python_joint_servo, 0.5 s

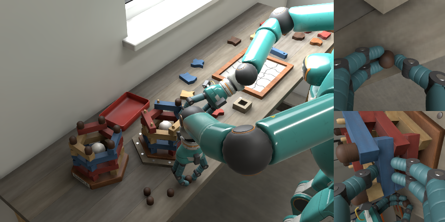R joints 78 24 -83 98 12 -44 -108, 485 178 100, 56 67 -49, -31 -38 -87, 15, tips 0 -22 146, 12 10 144, -12 10 144. L joints 73 81 -87 112 -98 62 -80, 390 336 16, 1 1 -100, -64 -77 -1, 12, tips 0 14 144, 12 -15 146, -12 -15 146. Torso joints 477. Base. Camera 81 1032 924, 37 -67 -65, -88 -48 0
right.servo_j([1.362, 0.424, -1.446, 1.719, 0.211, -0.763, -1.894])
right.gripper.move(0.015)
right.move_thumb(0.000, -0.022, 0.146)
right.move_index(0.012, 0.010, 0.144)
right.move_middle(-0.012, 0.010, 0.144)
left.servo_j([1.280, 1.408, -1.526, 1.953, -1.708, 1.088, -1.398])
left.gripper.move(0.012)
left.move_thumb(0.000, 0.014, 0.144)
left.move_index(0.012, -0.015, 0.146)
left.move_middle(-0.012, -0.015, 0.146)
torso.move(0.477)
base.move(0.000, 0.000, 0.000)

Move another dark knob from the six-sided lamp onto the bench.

right.servo_j([1.373, 0.390, -1.460, 1.650, 0.236, -0.738, -1.905])
right.gripper.move(0.000)
right.move_thumb(0.000, -0.011, 0.143)
right.move_index(0.012, 0.010, 0.146)
right.move_middle(-0.012, 0.010, 0.146)
left.servo_j([1.280, 1.409, -1.524, 1.940, -1.699, 1.084, -1.414])
left.gripper.move(0.033)
left.move_thumb(0.000, 0.026, 0.146)
left.move_index(0.012, -0.025, 0.147)
left.move_middle(-0.012, -0.024, 0.147)
torso.move(0.476)
